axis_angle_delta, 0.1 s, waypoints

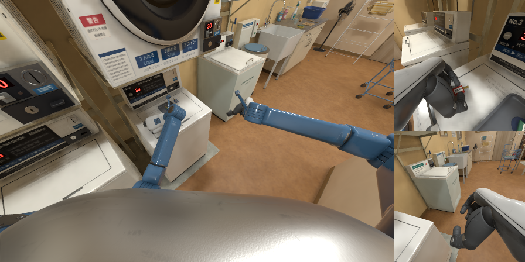R 764 -190 147, 46 46 -76, 71 -71 0, 26, tips 24 33 155, 23 100 156, 9 62 105, -14 57 94, -30 55 84. L 740 330 15, 49 28 -82, 48 -88 -2, 11, tips 24 -43 154, 25 -86 156, 9 -63 92, -14 -60 82, -31 -58 74. Camera 134 3 707, 63 3 -78, 5 -100 0

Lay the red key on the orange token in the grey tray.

right position: 0.0 -0.1 0.0; rotation: 0.03 0.34 0.94 0.2; gripper: 2.7; thumb: 0.0 0.0 0.0; index: 0.0 0.0 0.0; middle: 0.0 0.0 -0.1; ring: 0.0 0.0 -0.1; little: 0.0 0.1 -0.1
left position: 0.8 -1.2 1.4; rotation: 0.25 -0.34 0.91 0.3; gripper: 0.0; thumb: 0.0 -0.5 -0.1; index: 0.0 0.3 -0.1; middle: 0.0 0.1 0.0; ring: 0.0 0.0 0.0; little: 0.0 -0.1 -0.1
